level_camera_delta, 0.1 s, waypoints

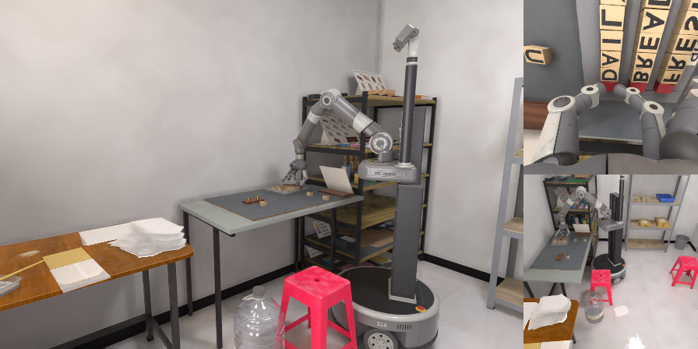R 258 426 2135, 0 100 1, -68 -1 73, 12, tips 0 -20 176, 30 124 157, 0 15 179, -30 125 157. Base. Camera 491, 0 17 99, 100 1 0

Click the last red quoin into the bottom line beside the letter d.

R501511499501500501488t500505500i500499501m500496499r500500500 B500500500
